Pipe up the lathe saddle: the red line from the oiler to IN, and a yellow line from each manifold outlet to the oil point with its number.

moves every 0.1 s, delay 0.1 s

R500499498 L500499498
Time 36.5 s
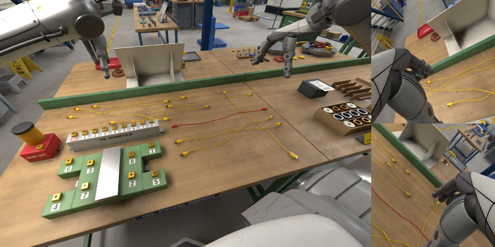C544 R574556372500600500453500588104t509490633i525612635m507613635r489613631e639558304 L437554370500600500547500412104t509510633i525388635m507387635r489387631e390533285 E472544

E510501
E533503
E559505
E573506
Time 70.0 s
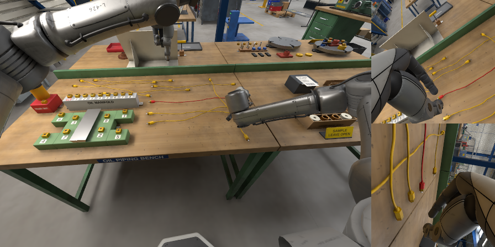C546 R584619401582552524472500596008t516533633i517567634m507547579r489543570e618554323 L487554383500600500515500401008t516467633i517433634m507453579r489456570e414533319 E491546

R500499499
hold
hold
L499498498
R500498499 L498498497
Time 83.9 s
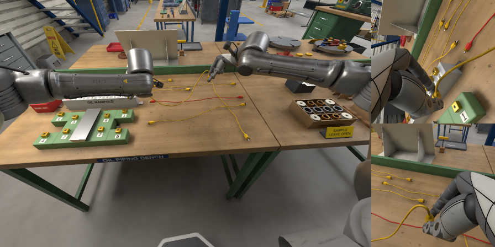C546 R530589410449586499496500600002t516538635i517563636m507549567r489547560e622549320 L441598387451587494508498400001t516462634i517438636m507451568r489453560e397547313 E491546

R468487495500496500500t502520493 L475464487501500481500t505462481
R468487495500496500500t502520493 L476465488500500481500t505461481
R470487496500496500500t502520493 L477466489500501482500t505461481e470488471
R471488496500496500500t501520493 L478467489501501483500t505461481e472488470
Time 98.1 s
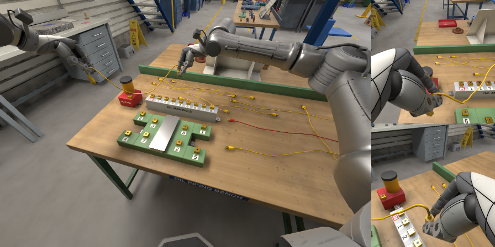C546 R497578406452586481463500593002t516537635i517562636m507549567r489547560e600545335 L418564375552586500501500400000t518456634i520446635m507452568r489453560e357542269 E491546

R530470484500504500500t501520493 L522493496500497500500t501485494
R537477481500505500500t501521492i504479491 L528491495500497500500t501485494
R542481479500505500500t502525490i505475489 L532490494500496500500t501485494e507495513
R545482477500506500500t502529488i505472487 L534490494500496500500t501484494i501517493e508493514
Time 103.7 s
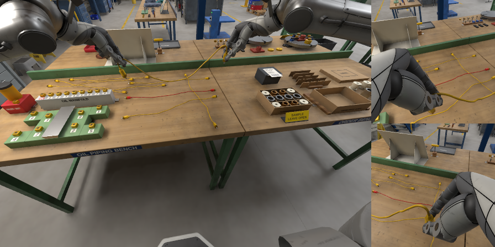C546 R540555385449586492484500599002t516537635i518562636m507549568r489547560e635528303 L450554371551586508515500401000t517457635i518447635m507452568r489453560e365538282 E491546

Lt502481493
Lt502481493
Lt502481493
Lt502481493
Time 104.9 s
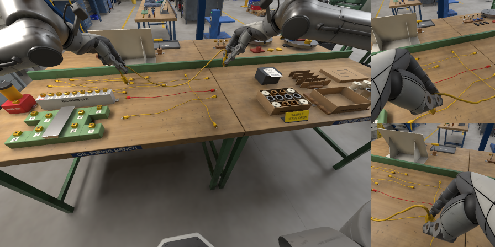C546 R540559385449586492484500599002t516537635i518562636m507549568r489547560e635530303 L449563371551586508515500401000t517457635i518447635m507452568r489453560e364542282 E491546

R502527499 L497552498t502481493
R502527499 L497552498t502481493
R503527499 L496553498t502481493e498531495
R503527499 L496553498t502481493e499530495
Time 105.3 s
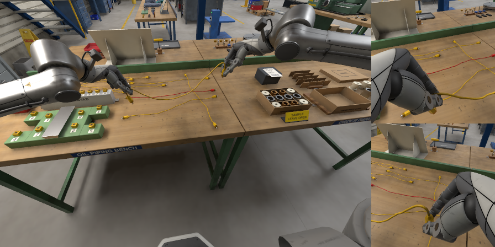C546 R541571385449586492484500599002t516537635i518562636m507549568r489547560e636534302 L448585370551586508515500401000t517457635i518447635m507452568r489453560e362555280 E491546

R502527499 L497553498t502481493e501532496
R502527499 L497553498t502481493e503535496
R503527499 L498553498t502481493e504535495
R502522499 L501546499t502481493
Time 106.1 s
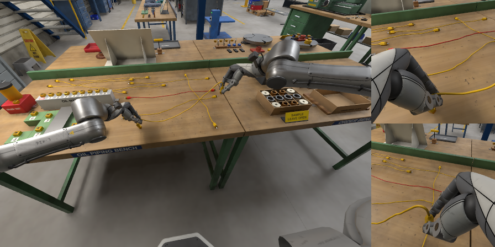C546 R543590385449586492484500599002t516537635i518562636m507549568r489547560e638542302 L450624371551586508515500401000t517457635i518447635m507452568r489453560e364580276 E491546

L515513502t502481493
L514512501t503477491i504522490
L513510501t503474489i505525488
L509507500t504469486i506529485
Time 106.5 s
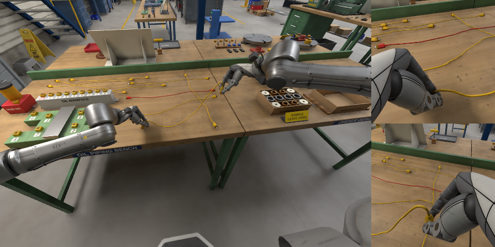C546 R543590385449586492484500599002t516537635i518562636m507549568r489547560e638542302 L456630372551586508515500401000t517457635i519447635m507452568r489453560e369587279 E491546

L506504500t503475490i504522489m500499499r500500499
Lt502480493i503518492
L501500499t502479493
Rt505521493i502482493 Lt503476491i504522490
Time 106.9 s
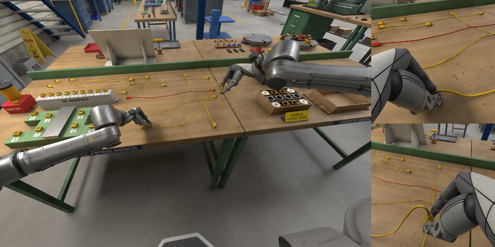C546 R543590385449586492484500599002t516537635i518562636m507549568r489547560e638542302 L458632372551586508515500401000t517457635i519447635m507451567r489453560e371590281 E491546

Rt505521493 Lt503472488i504526487m500501501r500500501
Rt505521493 Lt504469486i505530484
Rt505520493 Lt504467484i506531483
Rt505520493 Lt503475489i504522489m500500502r500501502
Rt505520493 Lt500495496i500501497m500501507r500501505
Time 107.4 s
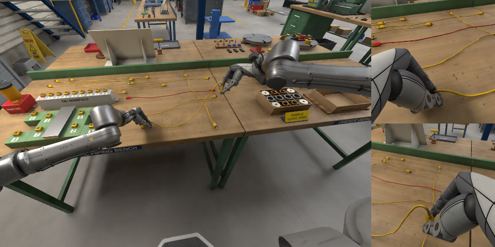C546 R543590385449586492484500599002t516537635i517562636m507549568r489547560e638542302 L458632372551586508515500401000t517457635i519447635m507452568r489453561e371590281 E491546

Rt505520493 Lt498510499i498485500m500500509r500503509
Rt505520493 Lt498513500i498483500r500501506
Rt505520493 Lm499500505r500501505
Rt505520493 Li499494501m499501504r500501503
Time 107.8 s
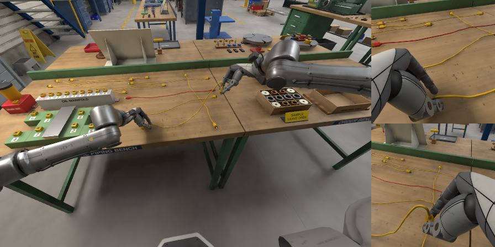C546 R543590385449586492484500599002t516537635i517562636m507549568r489547560e638542302 L458632372551586508515500401008t516466634i517432635m507452577r489455569e371590281 E491546

Rt505520493 Lm500500502
Rt505520493 Lm500500501
Rt505520493
Rt505520493
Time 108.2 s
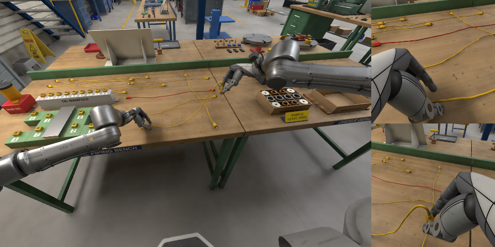C546 R543590385449586492484500599002t516537635i517562636m507549568r489547560e638542302 L458632372551586508515500401013t515470634i516429636m507452580r489457571e371590281 E491546

Rt505520493
Rt505520493
Rt505520493 L499495499
Rt505520493 L499491499t500501500i500499500
Rt505520493 L499485499500500502500t500502500i500498500e498487506
Rt505520493 L499480499500500504500e498482509
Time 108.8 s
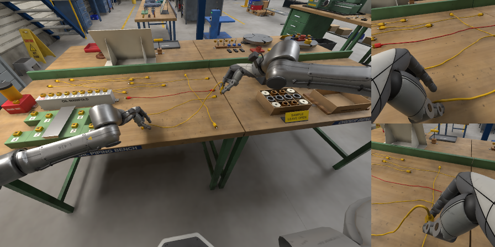C546 R543590385449586492484500599002t516537635i517562636m507549568r489547560e638542302 L458630372551586508515500401013t515470634i517429636m507453580r489457571e371589281 E491546

Rt505520493 L498481499499500508500e501479513
Rt505520493 L498484498498500512500t500501500
Rt505520493 L498488498497500515500
Rt505520493 L498490499497500517500
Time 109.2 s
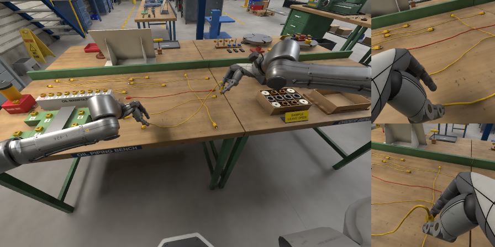C546 R543590385449586492484500599002t516537635i517562636m507549568r489547560e638542302 L457623372541591507516500401016t515472634i517427636m507452580r489457571e371581286 E491546

Rt505520493 L497490499497500518500
Rt505520493 L496489499497500518500
Rt505520493 L496490498497500519500
Rt505520493 L497490498497500519500
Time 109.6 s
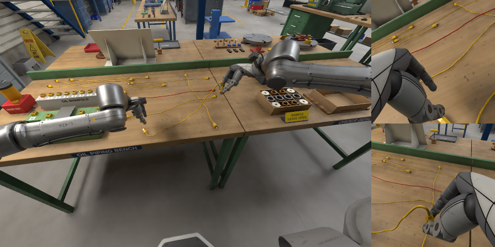C546 R543590385449586492484500599002t516537635i517562636m507549568r489547560e638542302 L455619371517599503516500401016t515472634i517427636m507452580r489457571e375572294 E491546

Rt505520493 L497491498497500519500e519479522
L497491499497500519500
L497491499497500519500
L497491498497500518500
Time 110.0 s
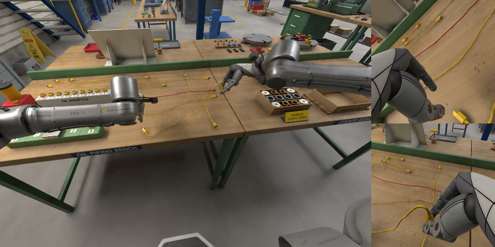C546 R543590385449586492484500599002t516537635i517562636m507549568r489547560e638542302 L452616371488599498516500401016t515472634i517427636m507452580r489457571e383563303 E491546

L496492498497500518500
L496492498497500519500
L497492498497500519500
Re498501503 L497492499497500519500e524480515
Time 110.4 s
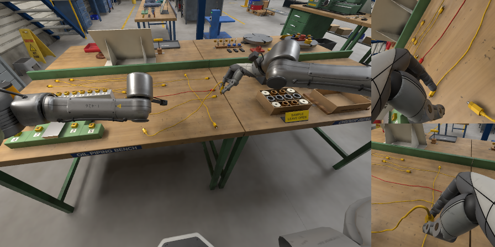C546 R543589385449586492484500599002t516537635i517562636m507549568r489547560e638542302 L450612370462592494516500401016t515472634i517427636m507452580r489457571e392558310 E491546

L496493499497500518500e525473514
L496493498497500517500e524471512
Re498500503 L496493498497500517500e527470511
L496493498497500518500e531469511
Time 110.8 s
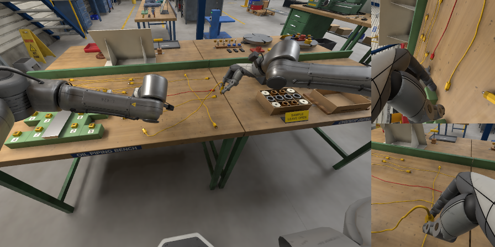C546 R543589385449586492484500599002t516537635i517562636m507549568r489547560e638542302 L447608370438578490516500401016t515472634i517427636m507452580r489457571e402547316 E491546

L496492498498500518500e533472510
L496495498498500517500e532479508
L496495499498500513500e524484505
L497496499498500508500e517489503
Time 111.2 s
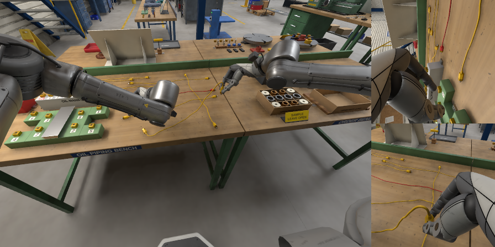C546 R543590385449586492484500599002t516537635i517562636m507549568r489547560e638542302 L445605370420558487516500401016t515472634i517427636m507452580r489457571e415535320 E491546

L498497499499500504500e510495502
L499499498
hold
hold
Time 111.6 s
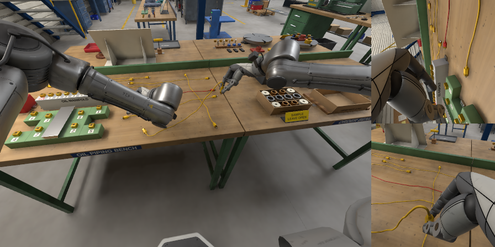C546 R543590385449586492484500599002t516537635i517562636m507549568r489547560e638542302 L444604370415551486516500401016t515472634i517427636m507452580r489457571e420532321 E491546

L499499499500501500500e503497500
R499499499500499500500 L499498500500502500500e503492499
L499495501501505500500e502488498
R499498498500498500500 L498494502500508500500e500487497
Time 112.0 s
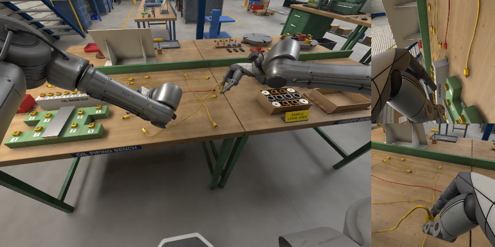C546 R543589385449586491484500599002t516537635i517562636m507549568r489547560e637542302 L444604370415551489513500401016t515472634i517427636m507452580r489457571e420530320 E491546

R499498498500497500500 L497492503500511499500e494487495
R499498499500496500500 L497490504500513499500
R498498499501496500500 L496487505500516500500
R498499499501495499500 L495487506500518500500
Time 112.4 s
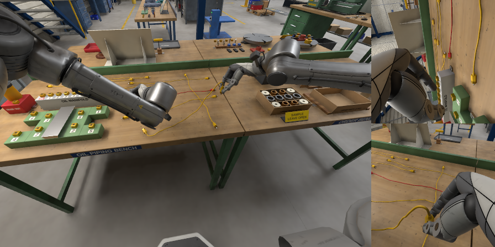C546 R543589385449585489479500598002t516537635i517562636m507549568r489547560e637541302 L443600373414551504496500400016t515472634i517427636m507452580r489457571e417524318 E491546

R499499499500495499500 L495487507500519499500e473494488
R499498499500495500500 L495486507500519499500
R499498498500495500500 L494486507500519500500
R499498498500495500500 L494486507501518500500
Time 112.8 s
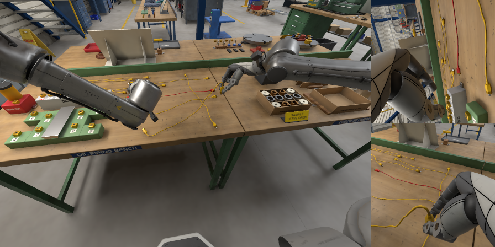C546 R543589385451586486472500596002t516537635i517562636m507549568r489547560e637541303 L442595377419552527468500405016t515472634i517427636m507452580r489457571e406519312 E491546

R499499499500495500500 L494486507501518500500
R499499499500495500500 L494487507500519499500
R499499499500495500500 L494487508500519499500
R499498499500496500500 L493487508500519500500e474496479
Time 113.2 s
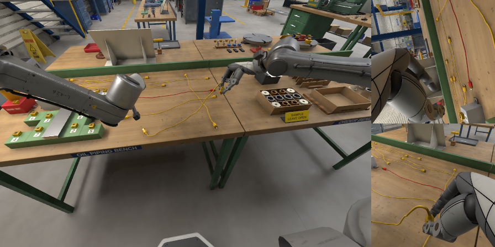C546 R543589385452586482464500593002t516537635i517562636m507549568r489547560e636541304 L440589382429551549443500418016t515472634i517427636m507452580r489457571e394516305 E491546

R499498498500495500500 L494489506500517500500e477497480
R500498498500495499500 L496492504500515499500e479501483
R501499498500494499500 L499498500500514499500
R502499497500492500500 L502505495500512499500
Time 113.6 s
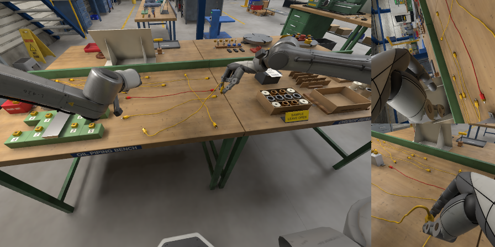C546 R543589385454586478458500591002t516537635i517562636m507549568r489547560e636541305 L440585385443551565425500434016t515472634i517427636m507452580r489457571e384515296 E491546

R504499496500490500500 L506514489500508500500
R506499495500489500500 L510520484500505500500
R507500495500488500500 L513527479500503499500
R506501494500488500500 L516533475e505523514
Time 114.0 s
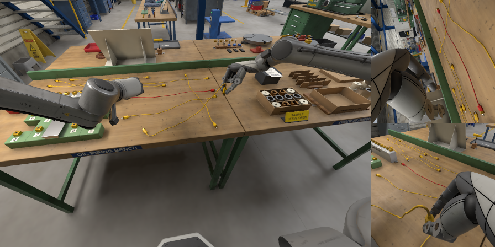C546 R545589383457586472444500583002t516537635i517562636m507549568r489547560e635542306 L444592380451551571418500443016t515472634i517427636m507452580r489457571e380520294 E491546

R505505494500490500500 L517535473500500500500e511524518
R505509495500492500500 L517535473e510527518
R503512497500494500500 L516533475e510528517
R501514497499496500500 L514530478e510528515
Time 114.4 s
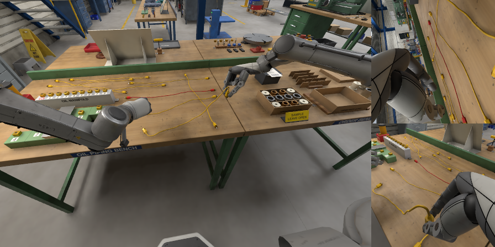C546 R548592381461586466433499574002t516537635i517562636m507549568r489547560e634545307 L451607369452552571417500444016t515472634i517427636m507452580r489457571e382530301 E491546

R499514498 L511525481e509523512
R499512498500500499500 L509520484e509518510
R499509498 L506513489
R499505499 L503507493
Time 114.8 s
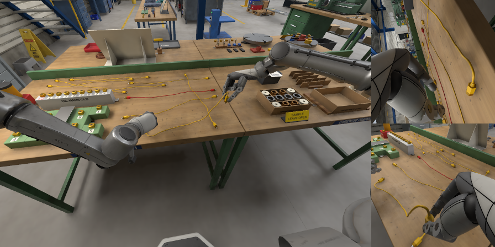C546 R548598381463586464431500573002t516537635i517562636m507549568r489547560e634548308 L456618362452552571417500444016t515472634i517427636m507452580r489457571e387540306 E491546

L501503497
hold
R499499498 L499499499
hold
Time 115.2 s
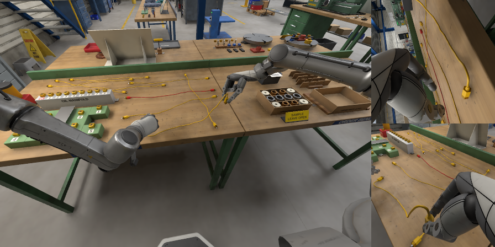C546 R548599381463586464431500573002t516537635i517562636m507549568r489547560e634549308 L457619361452552571417500444016t515472634i517427636m507452580r489457571e388542307 E491546

L499501499t500497500i499502500
L497511500500501500500t501493499i501507499m500501499r500500499
L496522501500502500500t500498500i500502500m500501500r500499500
L495530501500502500500r500500501e500520502
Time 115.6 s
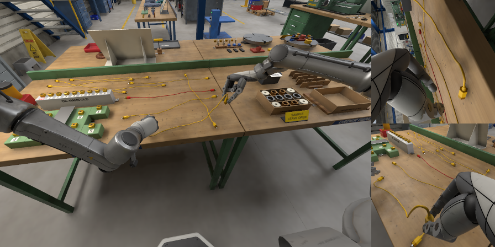C546 R548599381463586465431500573002t516537635i517562636m507549568r489547560e634549308 L456623361452552571417500444010t516468634i517431635m507453580r489457571e387544307 E491546

L495531501r500500501e503522503
L497524500500501500500e502519502
Re498499503 L499515499500501499500e502512502
L500506499e502506501
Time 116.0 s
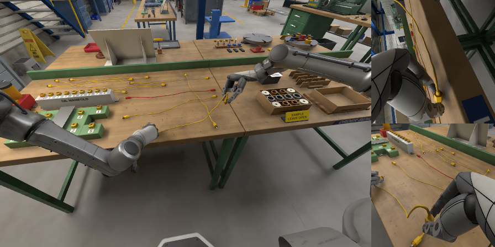C546 R548599381463586464431500573002t516537635i517562636m507549568r489547560e634548308 L455634362453552572416500446012t515469634i517430636m507453580r489456572e388552308 E491546

hold
Li500498500
L499501499
Lt500498500i500501500
Lt501495500i500504500
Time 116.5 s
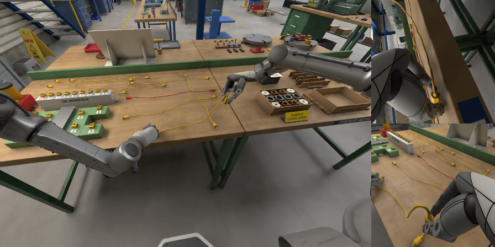C546 R548600381463586464431500573002t516537635i517562636m507549568r489547560e634548309 L455635362454551572416500446011t515469635i516431635m507453580r489456572e388554308 E491546

hold
Lt501493500i501505500
Lt501493500i501506500
Lt501492499i501507500
Lt502491499i501508500
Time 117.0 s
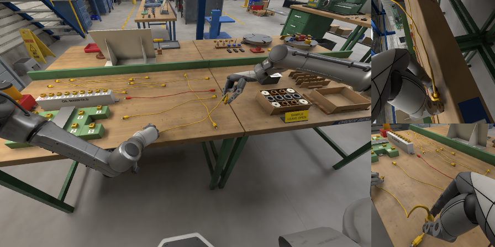C546 R548600381463586465431500573002t516537635i517562636m507549568r489547560e634548309 L455635362454551572416500446007t516466636i516434636m507453580r489456572e388554308 E491546

Lt501491499i501509499
Lt501492499i501510499
Lt502486495i503514495m500500499r500500498
Lt503476491i505524490m500500497r500500497
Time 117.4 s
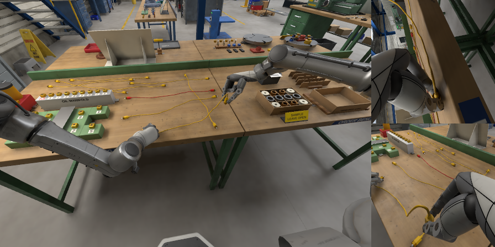C546 R548600381463586465431500573002t516537635i517562636m507549568r489547560e634548309 L455635362454551572416500446002t516464636i517437637m507453580r489456572e388554308 E491546

Lt504467486i506531485m500500496r500500497
Lt504468486r500500497
Lt504468486i506531485m500500497r500500497
Lt504469486m500500497r500500497
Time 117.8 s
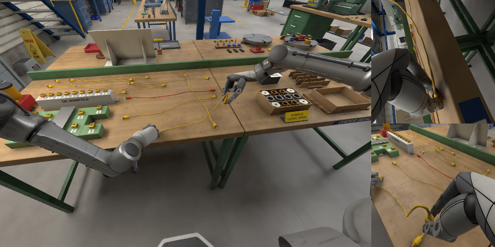C546 R548600381463586465431500573002t516537635i517562636m507549568r489547560e634548309 L455635363454551573416500446000t516462635i517439636m507453576r489456568e388554308 E491546

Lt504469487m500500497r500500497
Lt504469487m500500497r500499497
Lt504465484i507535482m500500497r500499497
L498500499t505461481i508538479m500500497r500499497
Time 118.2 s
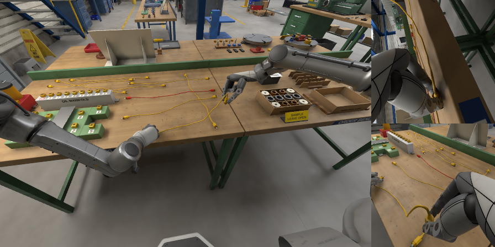C546 R548600381463586465431500573002t516537635i517562636m507549568r489547560e634548309 L455635363454551573416501446000t516462635i517439636m507453572r489456564e388554308 E491546

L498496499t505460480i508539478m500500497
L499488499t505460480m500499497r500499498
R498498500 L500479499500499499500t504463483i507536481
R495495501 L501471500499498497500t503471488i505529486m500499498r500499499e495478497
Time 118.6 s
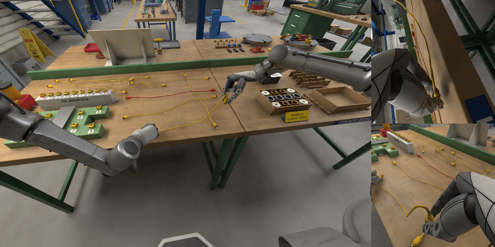C546 R548600381463586464431500573002t516537635i517562636m507549568r489547560e634548308 L455632362454552572416500446000t516462635i517439636m507452569r489455561e387552307 E491546

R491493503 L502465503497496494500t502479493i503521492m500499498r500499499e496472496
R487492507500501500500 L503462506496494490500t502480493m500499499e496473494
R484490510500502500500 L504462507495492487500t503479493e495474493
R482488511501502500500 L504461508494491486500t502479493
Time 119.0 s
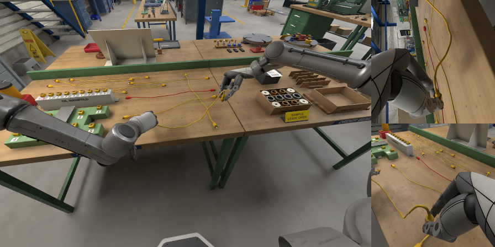C546 R544597384462586464432501573002t516537635i517562636m507549568r489547560e631548311 L456617364456560566420507440002t516462635i517438637m507451567r489453560e385542305 E491546

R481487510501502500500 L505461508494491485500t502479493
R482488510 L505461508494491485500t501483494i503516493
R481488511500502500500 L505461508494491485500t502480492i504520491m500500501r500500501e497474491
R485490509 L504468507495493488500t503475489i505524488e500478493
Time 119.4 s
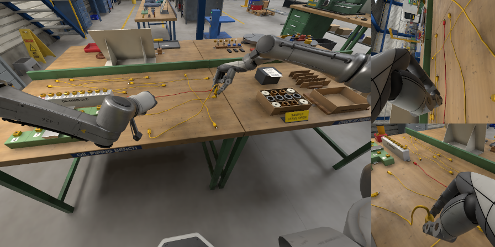C546 R536592389462586466434500575002t516537635i517562636m507549568r489547560e627547316 L459602368462575554432517429000t518456634i519445635m507451567r489453560e383531301 E491546

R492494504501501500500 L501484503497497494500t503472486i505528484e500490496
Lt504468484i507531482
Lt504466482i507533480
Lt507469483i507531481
